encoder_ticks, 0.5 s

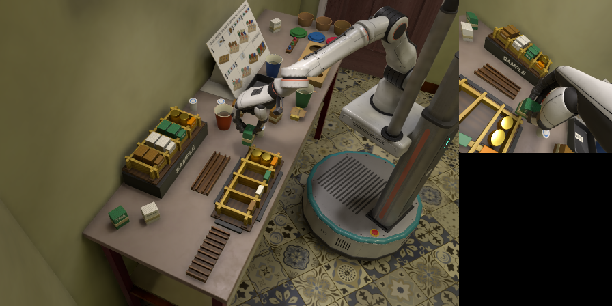R joints -83 31 72 -55 70 50, 245 700 165, 0 -1 -100, 89 46 0, 28, tips 21 40 177, 34 89 178, 9 91 178, -14 58 92, -30 56 83. Torso joints 461. Base. Camera -486 1440 1188, 50 -44 -75, -65 -76 1
1104,2400,2871,1426,2840,2619,28,21,40,177,34,89,178,9,91,178,-14,58,92,-30,56,83,461,0,0,2048

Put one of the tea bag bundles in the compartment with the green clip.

1022,2553,2647,1376,2980,2622,25,21,42,177,33,88,177,9,90,178,-14,58,93,-30,56,83,461,0,0,2048
